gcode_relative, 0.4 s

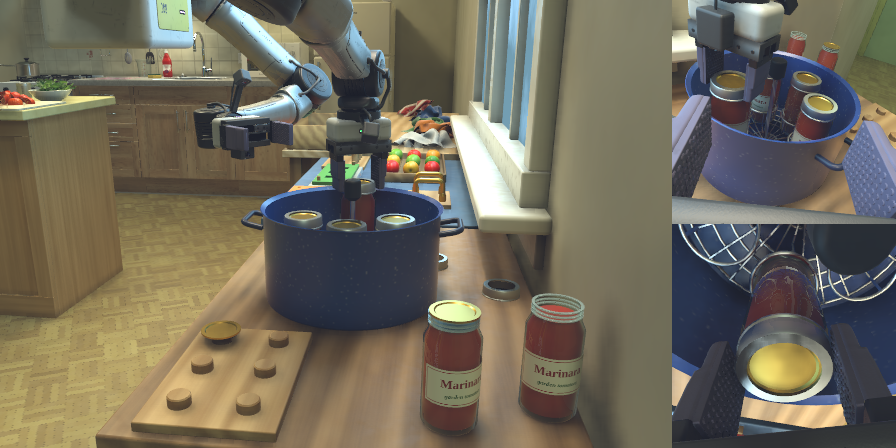R 424 -191 166, 0 0 -100, -95 -33 0, 57. L 262 -103 228, 68 -73 0, -73 -68 0, 86. Base. Camera 401 -1168 378, -1 96 -28, 100 1 0

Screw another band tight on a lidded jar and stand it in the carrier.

T1 G91 G1 X-0.5 Y-0.1 Z-23.5 A0.0 B0.0 C0.0 S47.8
